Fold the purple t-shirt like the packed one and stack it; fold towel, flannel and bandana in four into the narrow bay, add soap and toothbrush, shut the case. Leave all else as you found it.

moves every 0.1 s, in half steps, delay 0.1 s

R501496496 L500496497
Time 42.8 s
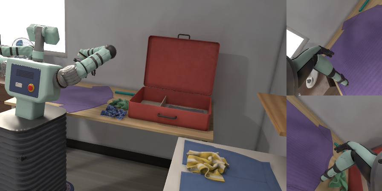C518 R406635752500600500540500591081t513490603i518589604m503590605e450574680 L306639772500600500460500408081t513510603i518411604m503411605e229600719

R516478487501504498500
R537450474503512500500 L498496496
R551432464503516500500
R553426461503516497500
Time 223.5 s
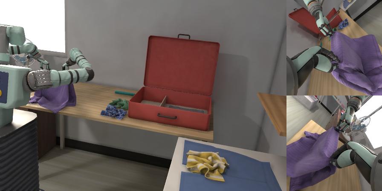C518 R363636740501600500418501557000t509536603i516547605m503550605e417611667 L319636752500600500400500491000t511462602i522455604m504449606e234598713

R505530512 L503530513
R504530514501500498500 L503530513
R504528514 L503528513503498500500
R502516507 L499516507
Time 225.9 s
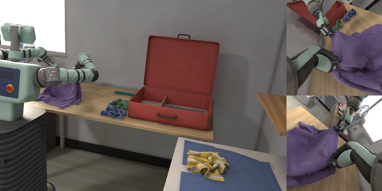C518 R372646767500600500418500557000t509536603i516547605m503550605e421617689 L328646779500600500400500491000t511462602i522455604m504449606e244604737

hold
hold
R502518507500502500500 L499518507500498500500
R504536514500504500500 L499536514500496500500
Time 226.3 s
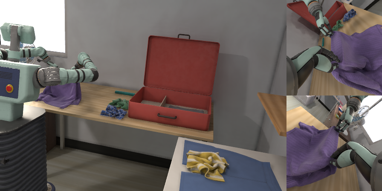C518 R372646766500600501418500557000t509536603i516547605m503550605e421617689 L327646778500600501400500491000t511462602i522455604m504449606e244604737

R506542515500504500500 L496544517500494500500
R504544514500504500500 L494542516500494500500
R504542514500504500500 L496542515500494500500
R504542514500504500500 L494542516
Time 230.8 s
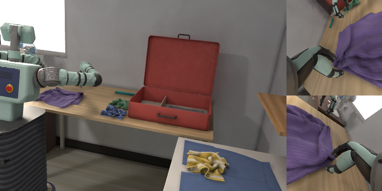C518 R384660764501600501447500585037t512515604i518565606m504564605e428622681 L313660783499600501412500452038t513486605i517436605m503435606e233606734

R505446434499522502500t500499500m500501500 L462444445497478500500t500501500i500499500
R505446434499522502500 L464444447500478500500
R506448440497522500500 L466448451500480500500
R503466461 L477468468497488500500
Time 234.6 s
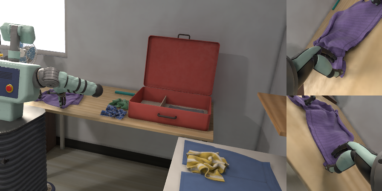C518 R362687715500600500504500600034t513516604i518562606m504563605e432637668 L305687742500600500442500418034t513484604i517438605m504438605e222616728

R500498500 L498498499
hold
Li501500500
hold
R500500497 L498500499
L500502497
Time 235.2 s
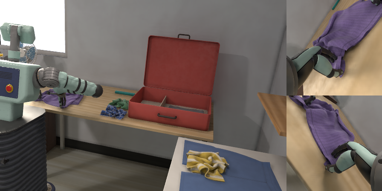C518 R362687715500600500504500600034t513516604i518562606m504562605e432638668 L305687742500600500442500418034t513484604i518438605m504437605e222617728

R498500499m499500500
hold
R500502497
L498502499
hold
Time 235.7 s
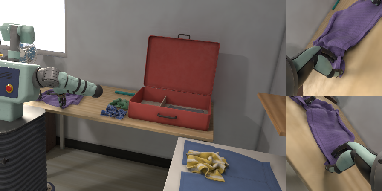C518 R362688715500600501504499600034t513516604i518562606m503562605e432638668 L305687742500600501442501418034t513484604i518438605m504437605e222617728

Li499500500
hold
Rm501500500
R500502500i500500499m501500501 L500502497m500500501
Li500500501
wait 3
Rt500502500i500499501m500499501 Lt500498500i500502500m500502500
Rt500504499m500499500 L500502500t500495500i500505499
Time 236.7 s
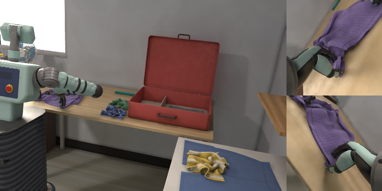C518 R362688716500600501504499600034t513516604i518562605m504562605e432638668 L305687742500600501442501418034t513484604i517438606m503438606e222617728

R500502500t501515497i499492499m500495499 Lt501489498i500510498m500505499
R499502502t502525493i499484496m500491498 L500502500t502480495i500516496m500508498
Rt502526491i499482495m500490498 L501502498t503474491i499519494m500510497
R500500500t502519493i500486496m500491498 L501500498t502479492i499516495m500509498
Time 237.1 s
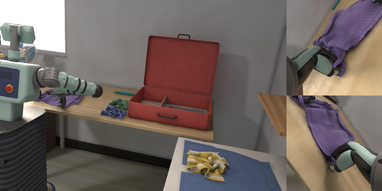C518 R362688716500600501504499600015t514529602i517555604m504557604e432638668 L305687742500600501442501418016t513473603i518446604m504443604e222617728

Rt501512495i500490497m500493499 L501500498m500507499
R499500502t501513495m500494499 L503500500t501491496
R500500503t501514494i500488496m500494499 L502500501t501492497i500509497m500503500
R500502503 Lt501493498i500508498
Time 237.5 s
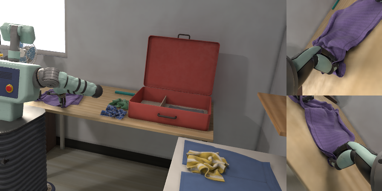C518 R362688716500600500505500600001t514537600i517550603m504550603e432638668 L306688742500600500443500418000t514463600i517454603m503452603e222617729

R500502503t501515493i499486495m500494498 L502502501t501491497i500509497m500503500
Rt501516492i499486494m500494498 Li500510497
R500502503t501517492i499485494m500493498 L502502501t501488495i500511496m500504499
R500502503t501518492 L503502503t502484492i500514494m500505498
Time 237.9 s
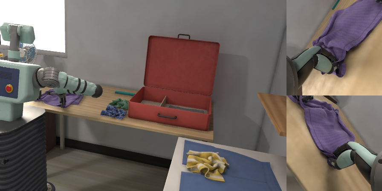C518 R362688717500600500505500600000t515536601i517550604m503548603e431638668 L306688743500600500442500418000t514463601i517455603m503453603e222618729

R500502503i499484494 L503504503t502482492m501505498
R500502503t501519491i499484493m501493497 Lt502481491i500514493m501505498
Ri499483492m501492497 L500502503i502515493
R499504502 L500502503m500506498
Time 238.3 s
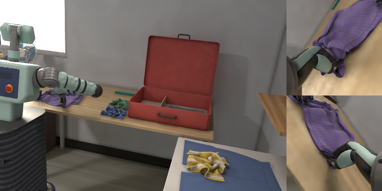C518 R362688718500600501504499600000t514536601i517550605m503548604e431638669 L306688743500600500442500418000t513463601i515456604m504454603e223618729

Rt502520490 Lt502481490
R501502498i503483493 Li499516492m500506497
hold
Lt502480490
R500502500 Lt502480490
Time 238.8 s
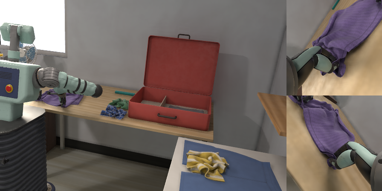C518 R362688718500600501504499600000t513536602i513549604m504547604e431638669 L306688743500600500442500418000t514463601i516456604m504457603e223618729

hold
Li500517492
L499500502
R506492508 L499490507
R513480519 L499480514t502479489m500506497
R515472523i503482493 L499472517
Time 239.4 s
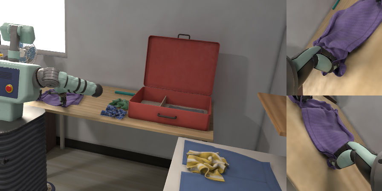C518 R363687719500600500504500600000t513536602i514550604m504547604e432637669 L306687745500600500442500418000t514462602i517456605m504457603e223617729

R513466521 L497468516i499518491
R513466521 L497468516m501505498
R515468523t503521489i503482492m500492496 L497468516
R515470523 L499468517
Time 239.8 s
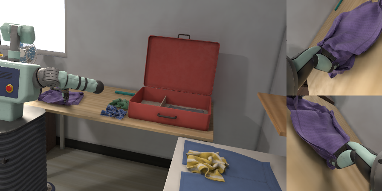C518 R366680725500600500504500600000t514536602i514549605m504547604e433632670 L306680749500600500442500418000t514462602i517456605m504458603e222612729

R513470521 L497470519
R515470523t502522489m501492497 L497470519
R515468523 L497470516
R513468521 L497470516
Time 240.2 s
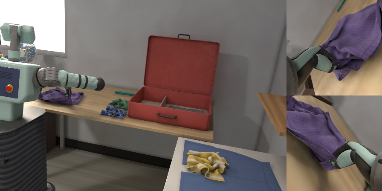C518 R370674730500600500505500600000t515536602i517549605m503546604e434627671 L305674753500600500442500418000t514462602i517456605m504458603e221608728

R515468523i500481492 L499468517
R515470523i500481491 L499468517
R513472521t501523488 L499470514
R508480512t502523488m501491495 L498480509
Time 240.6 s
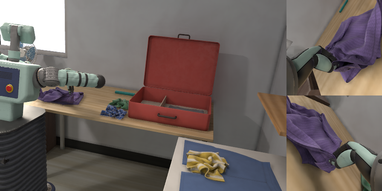C518 R373668736500600500504500600000t515536602i516549605m503546605e435622671 L305668757500600500442500418000t514462602i517456605m504458603e220603728

hold
hold
R498498499m499491496
hold
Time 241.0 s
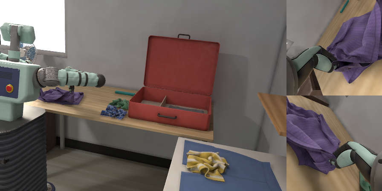C518 R374666737500600500504500600000t515536603i516549605m505546605e435621671 L305666758500600500442500418000t514462602i517456605m504458603e220602728

hold
Ri500480491 L501500498
R500500500 L500500500
hold
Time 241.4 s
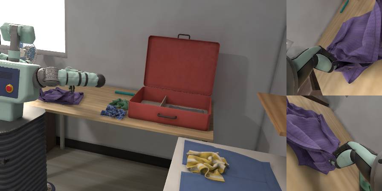C518 R374667737500600500504500600000t516536603i518549605m502545605e435621672 L305667758500600500442500418000t514462602i517456605m504458603e220602728

hold
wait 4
R510480510 L500482513500498500500
R518466525 L498466527500496500500
R521460531 L499462533
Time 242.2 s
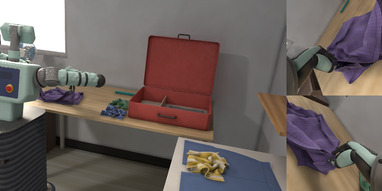C518 R374665738500600500505500600000t517536603i520549605m502545605e435620672 L305665760500600500443500418000t514462602i517456605m504458603e220602728

R521460531 L499460533500498500500
R521460531 L499460533500496500500
R520460529 L499460533e509480502
R520460529 L497462532501498498500e507480501
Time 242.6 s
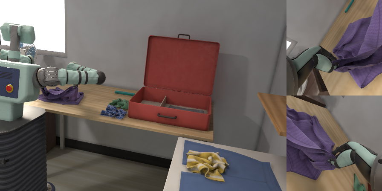C518 R379657746500600500504500600000t517536603i520549605m502545605e435616673 L305657768500600500445500416000t514462602i517456605m504458603e221598728

R521460531 L497462532501496498500
R521460531 L499460533500496500500
R520460529 L499460533500496500500
R520462529 L497462532
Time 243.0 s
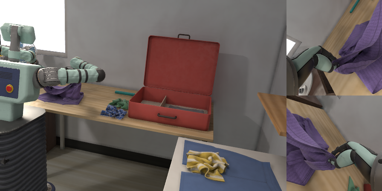C518 R384649753500600500504500600000t517536603i520549605m502545605e434612675 L304649775500600500447500415000t514462602i517456605m504458603e223594728

R520460529 L497460532500498500500
R520460529 L499460533500496500500
R520460529 L499462533
R521462531 L497462532503496500500
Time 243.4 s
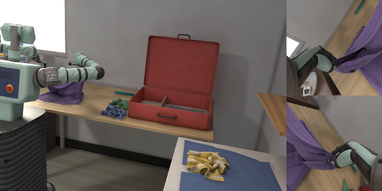C518 R388641760500600500504500600000t517536603i520549605m502546605e432609678 L304641783500600499449499414000t514462602i517456605m504458603e226591729

R520464527 L497464529
R511476515 L499476517
R503490503
hold
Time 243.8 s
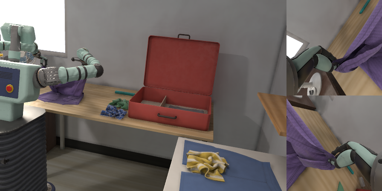C518 R392635766500600500504500600000t517536603i520549605m502546605e430606680 L304635789501600500451500413000t514462602i517456605m504458603e228590730

hold
hold
hold
hold
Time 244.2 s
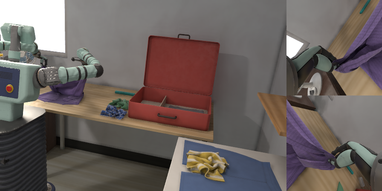C518 R392634766500600500504500600000t517536603i520549605m502546605e430606680 L304635789501600500451500413000t514462602i517456605m504458603e228590729

hold
hold
hold
hold
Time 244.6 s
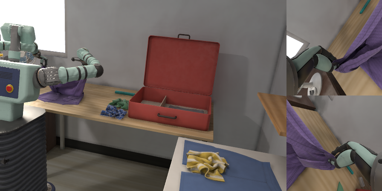C518 R392635766500600500504500600000t517536603i520549605m502546605e430606680 L304635790501600500451500413000t514462602i517456605m504458603e228590729

hold
hold
hold
hold
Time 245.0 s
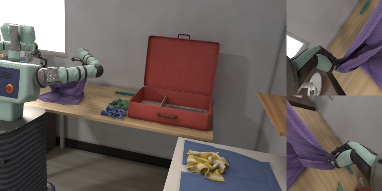C518 R392635766500600500505500600000t517536603i520549605m502546605e430606680 L304635790501600500451500413000t514462602i517456605m504458603e228590729

hold
hold
hold
hold
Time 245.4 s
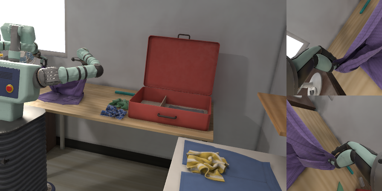C518 R392635766500600500504500600000t517536603i520549605m502546605e430606680 L304635789501600500451500413000t514462602i517456605m504458603e228590729

hold
hold
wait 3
R500506500500502500500 L496504502500498500500
R503516503500504500500 L493514505499496502500
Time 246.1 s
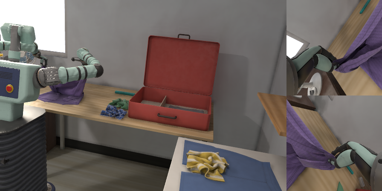C518 R392635766500600500504500600000t517536603i520549605m502546605e430606680 L304635789501600500451500413000t514462602i517456605m504458603e228590729

R506520502500504500500 L493520505500494500500
R506520502500504500500 L495520506500494500500
R505518504 L493518505502496501500
R505516504500502500500 L495516503502496501500
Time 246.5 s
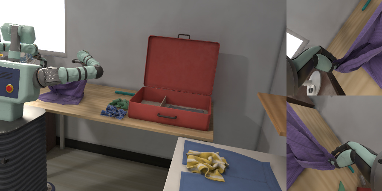C518 R394639767500600500508500600000t517536603i520549605m502546605e430609680 L303639791500600499454500411000t514462602i517456605m504458603e229592730

R503510500 L496508502
hold
hold
hold
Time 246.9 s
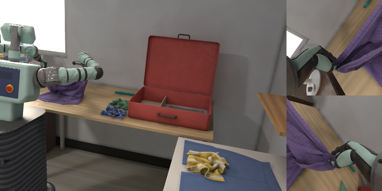C518 R394642768500600500508500600000t517536603i520549605m502546605e429610681 L302642792500600500455500411000t514462602i517456605m504458603e229593730

L500498497
hold
hold
R500494497
hold
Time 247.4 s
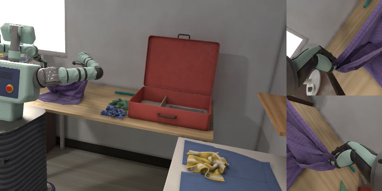C518 R394642768500600500508500600000t517536603i520549605m502546605e429610681 L302642792500600500455500411000t514462602i517456605m504458603e229593730

hold
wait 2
B504500500
B513500500
B524500499
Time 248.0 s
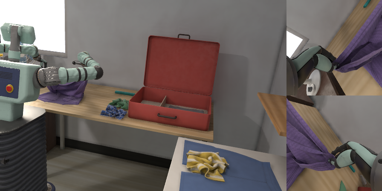C518 R394641768500600500508500600000t517536603i520549605m502546605e430610681 L302642792500600500455500411000t514462602i517456605m504458603e229593731

B534500499
B543500499
B550499499
B553499499
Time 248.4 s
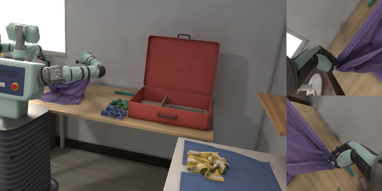C518 R398642782500600500509500600000t517536603i520549605m502546605e433610695 L306642806500600500455500411000t514462602i517456605m504458603e233593745

B552500499
B549500498
B544500498
B535500499
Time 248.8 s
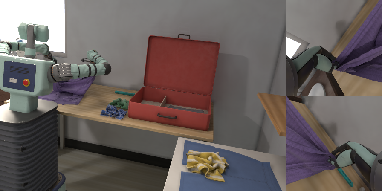C518 R405642804500600500509500600000t517536603i520549605m502546605e440610716 L313642829500600500455500411000t514462602i517456605m504458603e239593767

B524500500
B513500500
hold
hold
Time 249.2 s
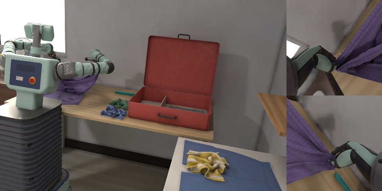C518 R408642815500600499509501600000t517536603i520549605m502546605e443610727 L316643840499600500455499411000t514462602i517456605m504458603e242592778

hold
hold
hold
hold
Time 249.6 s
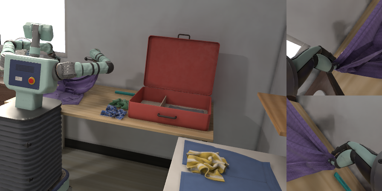C518 R408642814500600500509500600000t517536603i520549605m502546605e443610727 L316642839500600500455500411000t514462602i517456605m504458603e242593778

hold
hold
hold
hold
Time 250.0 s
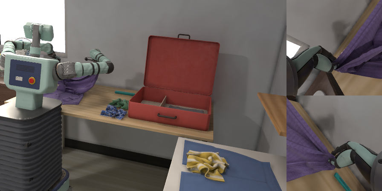C518 R408642814500600500509500600000t517536603i520549605m502546605e443610727 L316642839500600500455500411000t514462602i517456605m504458603e242593778

R500500500 L500500500
R500510500e499516507 L500510500e504524508
R498526499e502536510 L500526497e500552513
R500542500497500500500e505550512 L500542500497500500500e496570517
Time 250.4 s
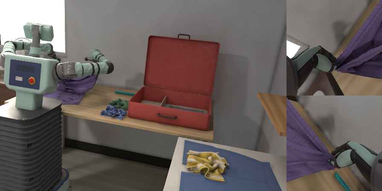C518 R408643814500600500509500600000t517536603i520549605m502546605e443611727 L316643840499600500455500411000t514462602i517456605m504458603e242594779

R502552501e507556514 L500552503e497576519
R500550500e511556512 L500550500e496572517
R500538497e511552512 L500540497e494564516
R499536494e511552512 L498536496e496562517
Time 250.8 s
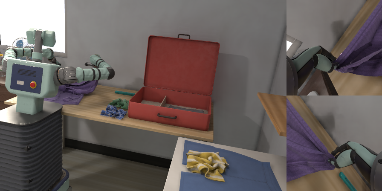C518 R408655815500600498509502600000t517536603i520549605m502546605e445623729 L316655840499600498455498411000t514462602i517456605m504458603e241610782

R500536497e510550513 L498534496e497560516
R500534497e510546513 L500534497e497560516
R500530497e510544513 L500532497e499560517
R500524497e511542512 L498524496e497556516
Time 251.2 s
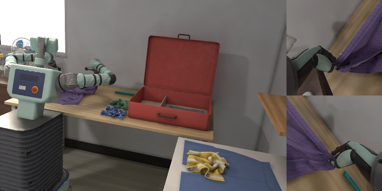C518 R408664815500600499509501600000t517536603i520549605m502546605e448633731 L316664840499600499455499411000t514462602i517456605m504458603e239623786

R497508495503500500500e510532513 L498508496503500500500e497548516
R498494493 L499494494e502524510
R499490494 L499490494e505508504
hold
